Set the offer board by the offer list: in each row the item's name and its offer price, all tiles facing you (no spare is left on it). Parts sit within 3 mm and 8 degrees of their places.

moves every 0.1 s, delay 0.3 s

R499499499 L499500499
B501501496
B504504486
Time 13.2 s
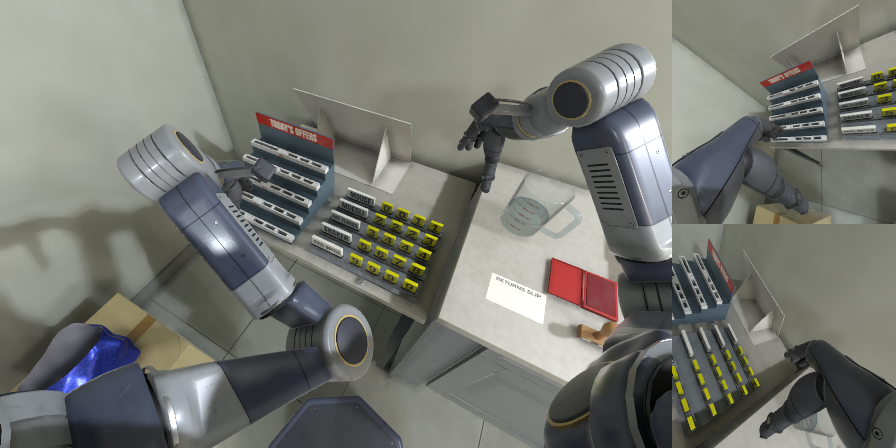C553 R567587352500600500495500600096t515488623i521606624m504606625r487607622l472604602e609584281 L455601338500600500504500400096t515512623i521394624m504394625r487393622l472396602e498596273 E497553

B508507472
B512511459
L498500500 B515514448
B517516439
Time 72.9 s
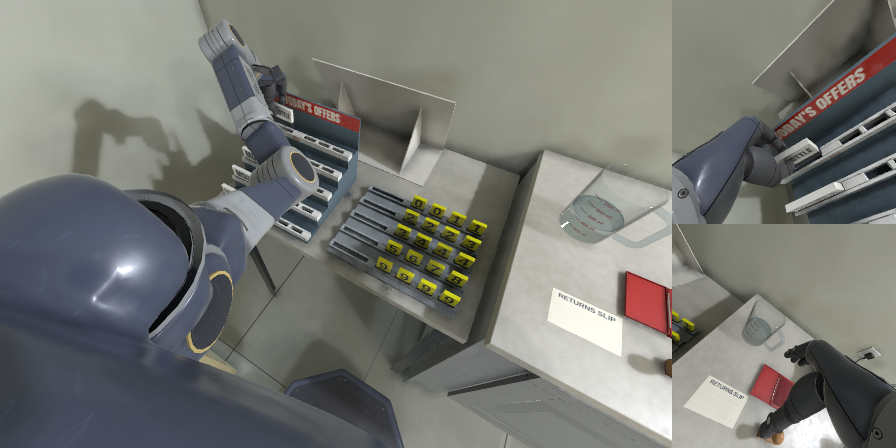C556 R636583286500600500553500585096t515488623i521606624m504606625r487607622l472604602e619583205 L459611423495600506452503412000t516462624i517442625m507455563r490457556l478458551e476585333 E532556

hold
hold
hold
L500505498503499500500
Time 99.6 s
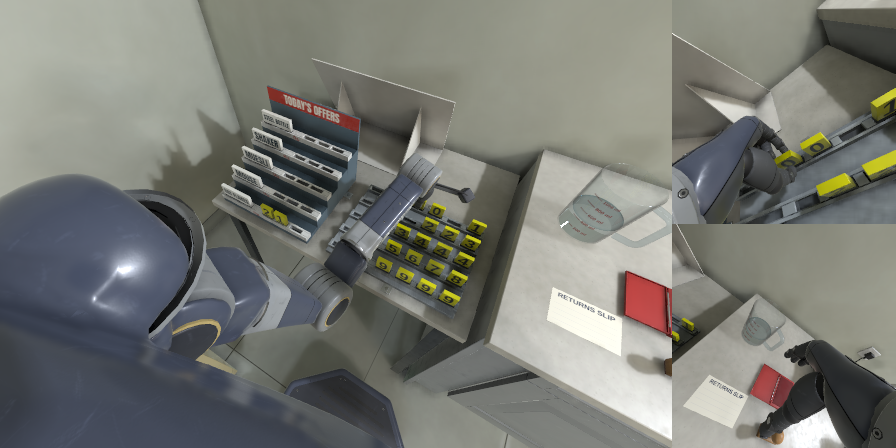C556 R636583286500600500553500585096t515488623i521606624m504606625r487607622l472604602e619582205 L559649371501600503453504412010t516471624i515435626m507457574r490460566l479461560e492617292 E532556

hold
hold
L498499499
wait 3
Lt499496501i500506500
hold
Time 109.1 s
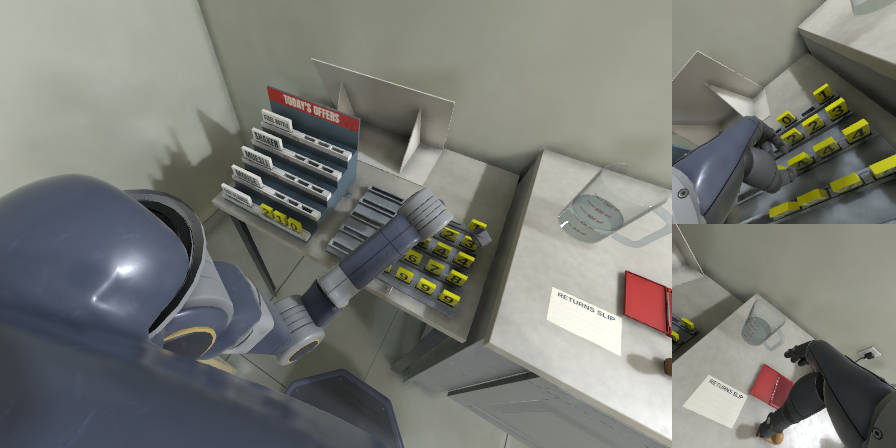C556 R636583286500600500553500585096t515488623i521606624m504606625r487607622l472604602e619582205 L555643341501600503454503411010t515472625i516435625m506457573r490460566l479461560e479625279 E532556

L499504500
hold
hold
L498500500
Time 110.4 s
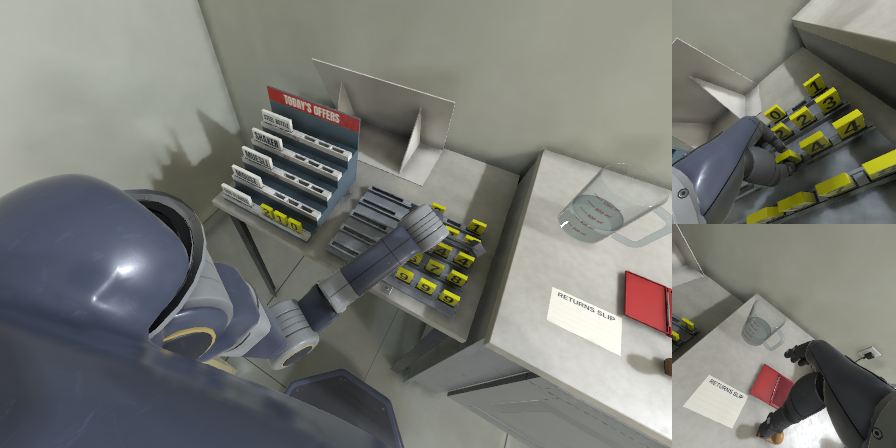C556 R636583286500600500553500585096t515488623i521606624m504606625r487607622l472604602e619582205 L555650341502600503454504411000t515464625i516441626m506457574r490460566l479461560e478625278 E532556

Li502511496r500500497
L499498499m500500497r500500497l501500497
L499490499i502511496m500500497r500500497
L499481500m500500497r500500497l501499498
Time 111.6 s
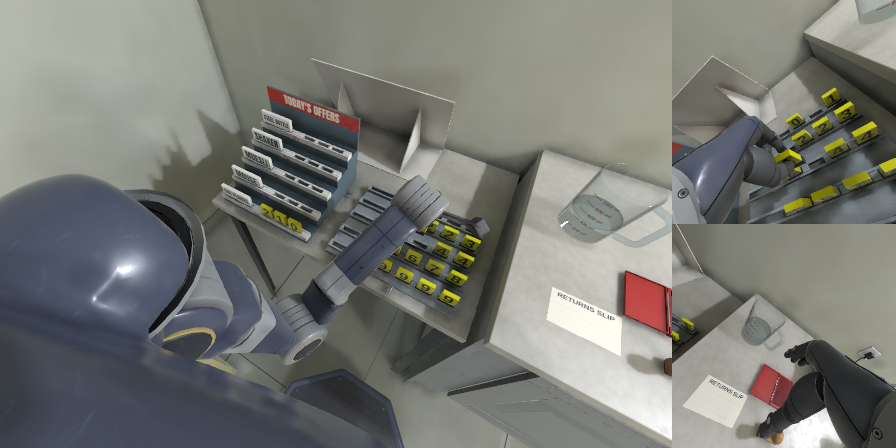C556 R636583286500600500553500585096t515488623i521606624m504606625r487607622l472604602e619582206 L546631343502600503454504412000t515462624i516443625m507456565r490459557l479460552e479625280 E532556

L450501515
L450500515r500498499l500499500
L450500516
L450501516
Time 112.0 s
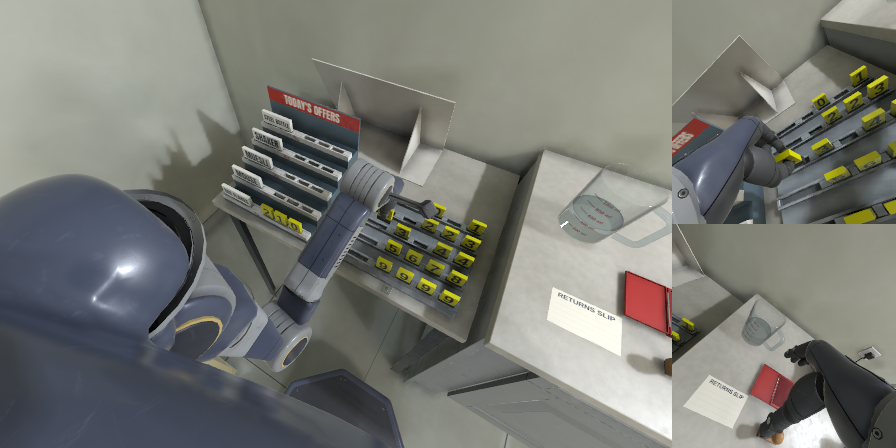C556 R636583286500600500553500585096t515488623i521606624m504606625r487607622l472604602e619582205 L525631350502600503454504412000t515462624i516443625m507455563r490458556l478459551e472626276 E532556

L450501516
L450500517
L451500518
L452501519
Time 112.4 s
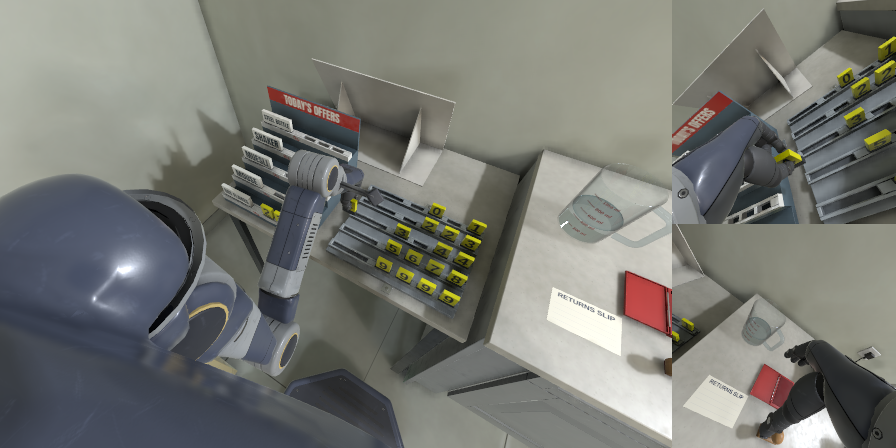C556 R636583286500600500553500585096t515488623i521606624m504606625r487607622l472604602e619582205 L504631357502600503454504412000t515462624i516443625m507455563r490457555l478458551e469627276 E532556

L452501520
L453500521
L458501519
L464502516
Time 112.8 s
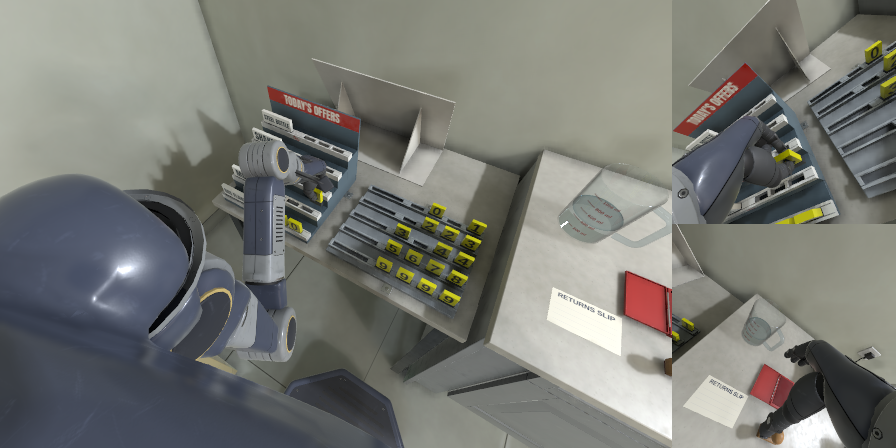C556 R636583286500600500553500585096t515488623i521606624m504606625r487607622l472604602e619582205 L483631366502600503454504412000t515462624i516443625m507455563r490457555l478458551e470626282 E532556

L472504512
L479506509
L487507505
L493507502
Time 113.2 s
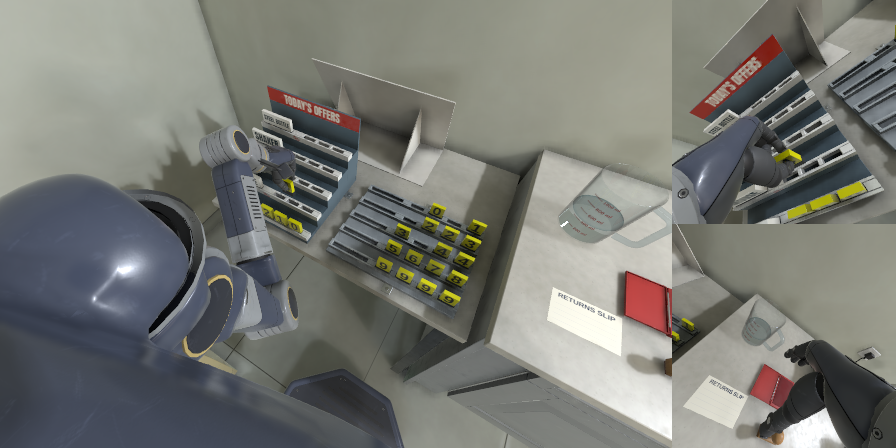C556 R636583286500600500553500585096t515488623i521606624m504606625r487607622l472604602e619582205 L466632374502600503454503412000t515462624i516443625m507455563r490457555l478458551e469624291 E532556

hold
L499501500t502489496
hold
hold
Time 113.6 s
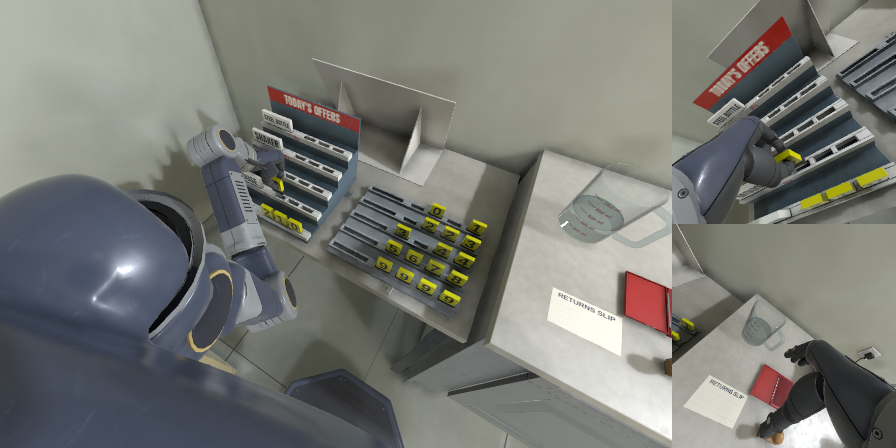C556 R636583286500600500553500585096t515488623i521606624m504606625r487607622l472604602e619582205 L461635376502600503454503412000t515462624i516443625m507455563r490457555l478458551e469623291 E532556

hold
hold
L500499499
hold
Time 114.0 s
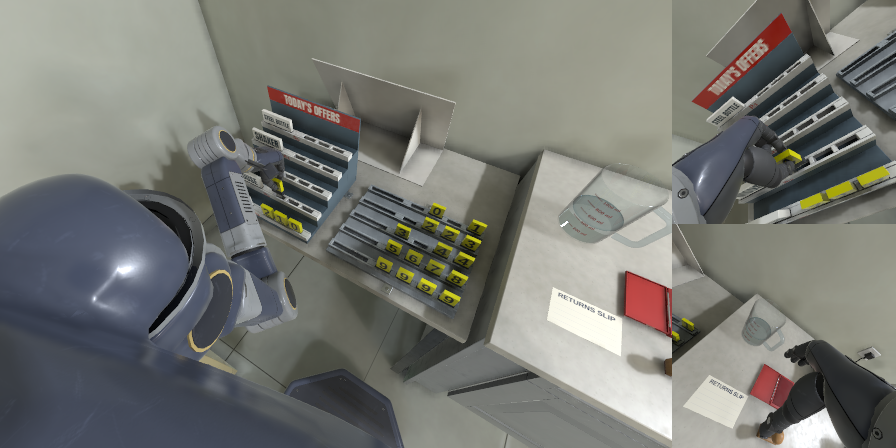C556 R636583286500600500553500585096t515488623i521606624m504606625r487607622l472604602e619582205 L461635376502600503454504411000t515463624i516443625m507455563r490457555l478458551e469623291 E532556

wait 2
L499504499501499500500
L499509498502499500500
L499510498
L499508499
L500508500
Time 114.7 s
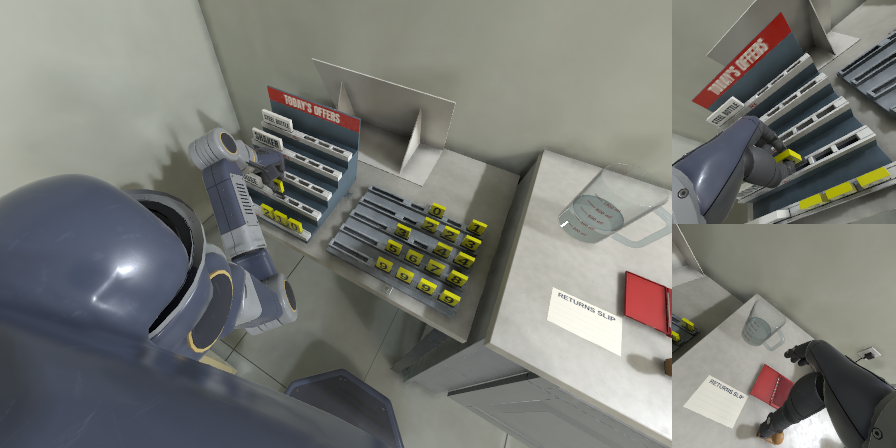C556 R636583286500600500553500585096t515488623i521606624m504606625r487607622l472604602e619582205 L461637376502600504454505411000t515463624i516443625m507455563r490457555l478458551e468624289 E532556

L500509499
L499507499
L499504499
L499502499
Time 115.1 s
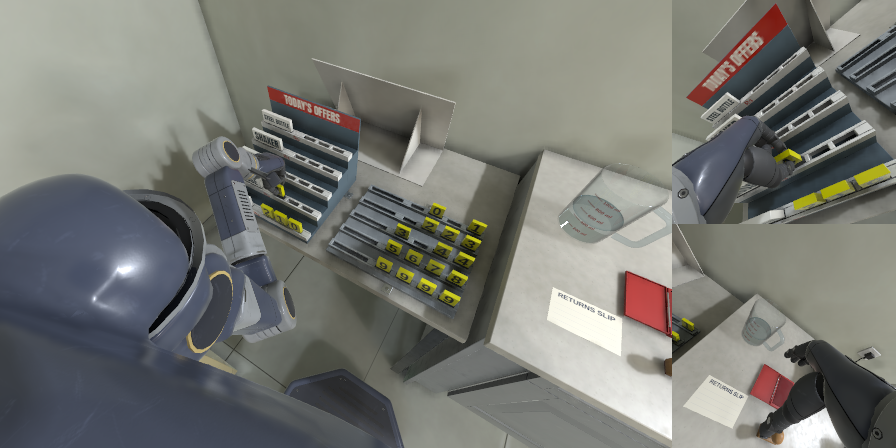C556 R636583286500600500553500585096t515488623i521606624m504606625r487607622l472604602e619582205 L461641376502600505454505411000t515463624i516443625m507455563r490457555l478458551e468625287 E532556

hold
hold
hold
hold
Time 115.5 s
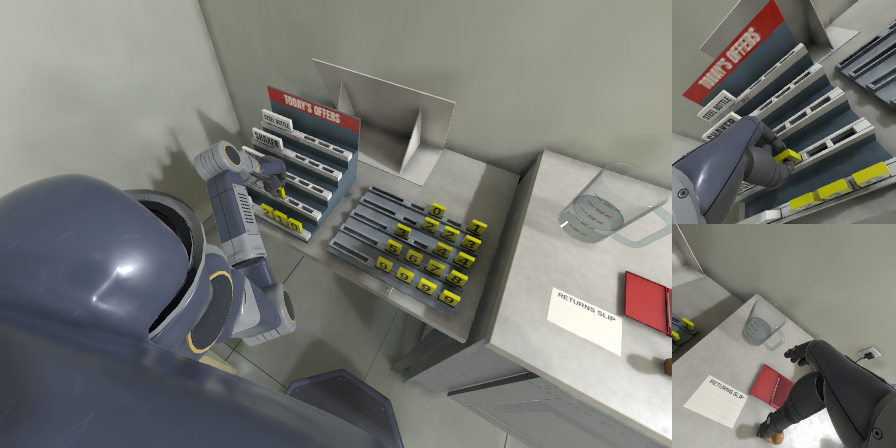C556 R636583286500600500553500585096t515488623i521606624m504606625r487607622l472604602e619582205 L461643376502600505454505411000t515463624i516443625m507455563r490457555l478458551e468625286 E532556

L499501500
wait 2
Lt501492498i501508497
L499500499t500497499i500503499
L499499499t500501500i500499500
L499498500t500502500i500498500
L499491500t500503500i500497500
L500482499t500504500i499496500
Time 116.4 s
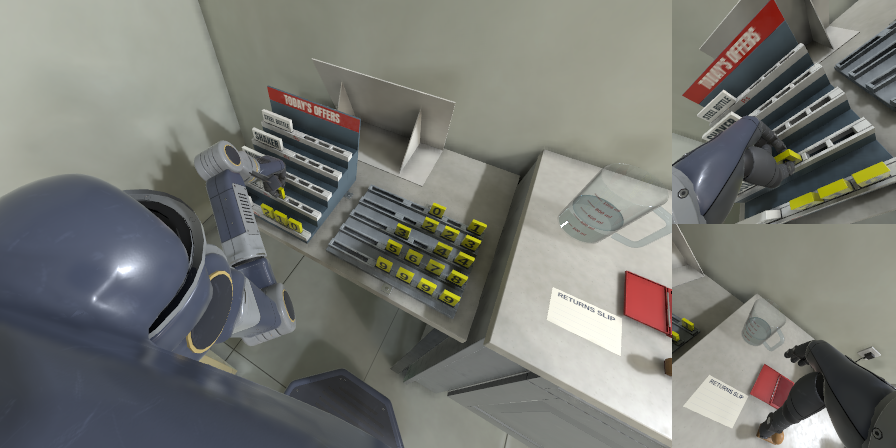C556 R636583286500600500553500585096t515488623i521606624m504606625r487607622l472604602e619582205 L461642376502600505454505411000t515464624i516442625m507455563r490457555l478458551e468625287 E532556

L504472498t500505500i499496500m500501505r500502504l501502502
L510468495t500504500m500501504l500501503
L525472489i500498500m500501507r500502507l501502505
L539482484r500500504
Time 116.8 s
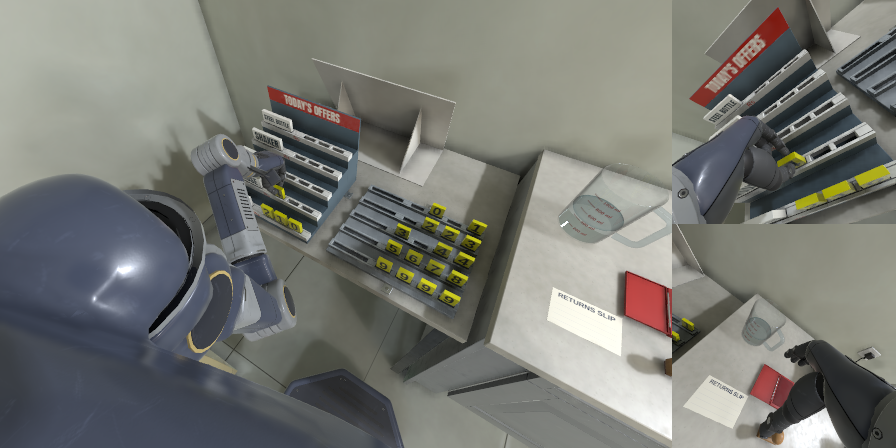C556 R636583286500600500553500585096t515488623i521606624m504606625r487607622l472604602e619582205 L462635376502600505455505411007t515468624i515437625m507456564r490457556l478459552e469624290 E532556

L547493481t500501500r500500502l500500502
L550500479m500500502r500500502l500500502
L551504479m499500502l501501502
L550505479m499500502r500500502l501501503
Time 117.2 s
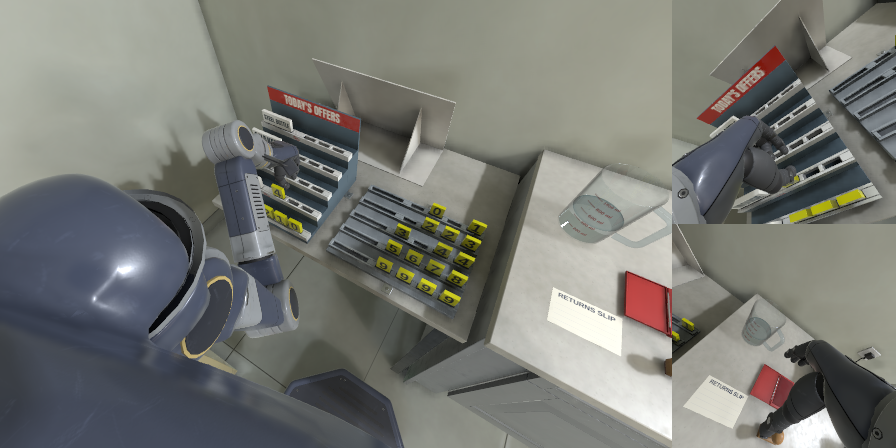C556 R636583286500600500553500585096t515488623i521606624m504606625r487607622l472604602e619582205 L477627370501600505454505411009t515470624i515435625m507457570r490459562l479460556e470625286 E532556

L550505480m500500502r500500502
L550504480
L550504479499500500500m500499502r500501501
L550504479
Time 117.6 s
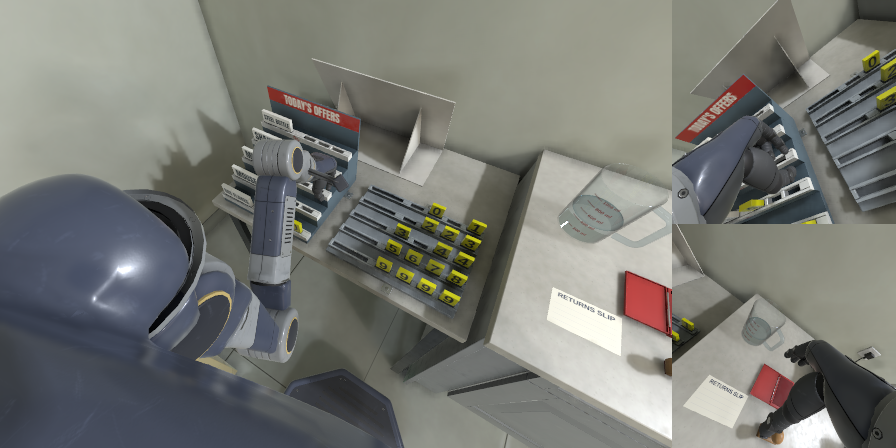C556 R636583286500600500553500585096t515488623i521606624m504606625r487607622l472604602e619582205 L499629361501600505455505411010t515471624i515435625m506457573r490459565l479461559e470627278 E532556

L550504480
L550504480
L549504480500501499500
L549504479
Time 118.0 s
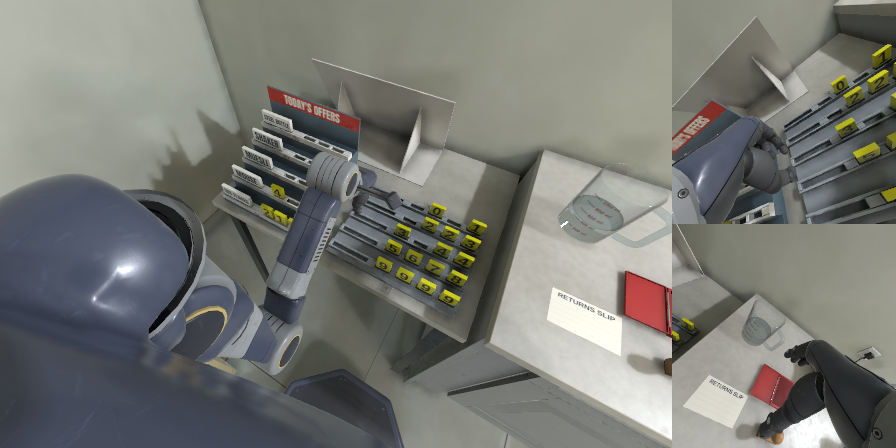C556 R636583286500600500553500585096t515488623i521606624m504606625r487607622l472604602e619582205 L521631352501600504455504411010t515471624i515435625m506456574r490460566l479461560e471627277 E532556

L550504479e521495505
L550505480499500500500
L549506480
L546509481
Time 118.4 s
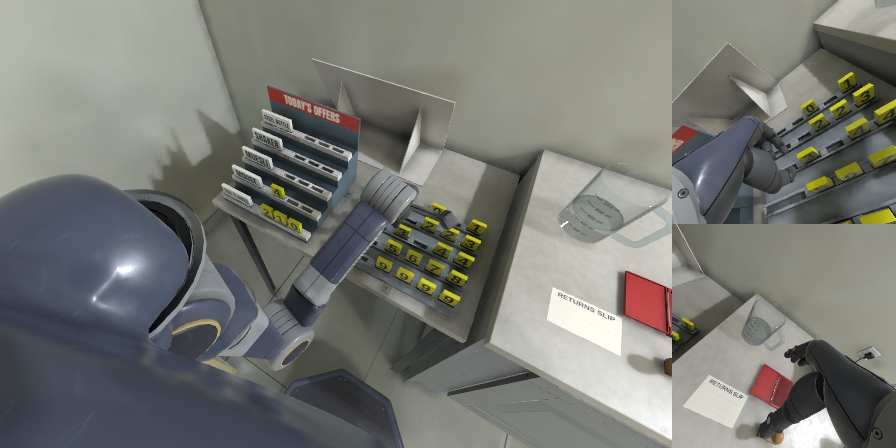C556 R636583286500600500553500585096t515488623i521606624m504606625r487607622l472604602e619582205 L544633343501600504454504411010t515471624i515435625m506456574r490460566l479461560e478625279 E532556

L536517484
L524524489
L512526494
L503524498
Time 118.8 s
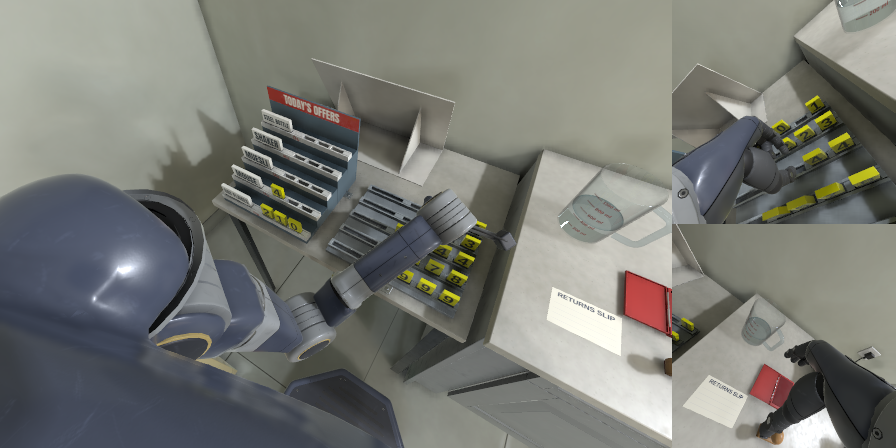C556 R636583286500600500553500585096t515488623i521606624m504606625r487607622l472604602e619582205 L563638335501600503454503411010t515471624i515435625m506456574r490460566l479461560e486622280 E532556

L499518499
L499511499
L499505500
hold
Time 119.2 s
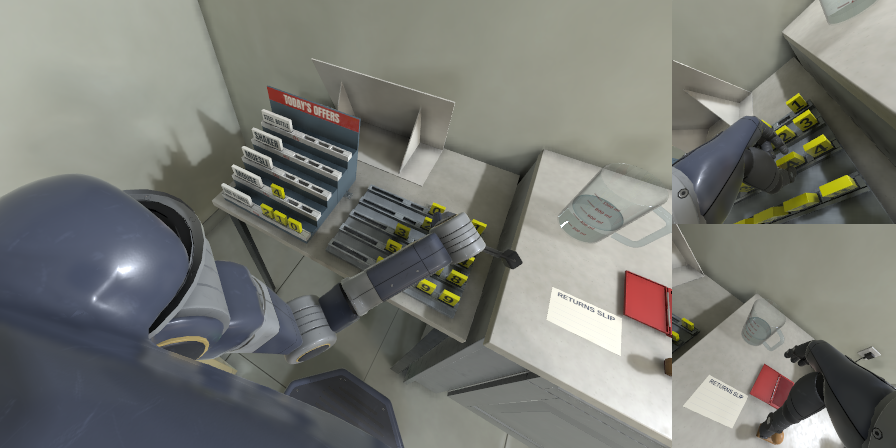C556 R636583286500600500553500585096t515488623i521606624m504606625r487607622l472604602e619582205 L567648334501600503454503411010t515471624i515435625m506456574r490460566l479461560e485623279 E532556

hold
hold
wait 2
L498499500
hold
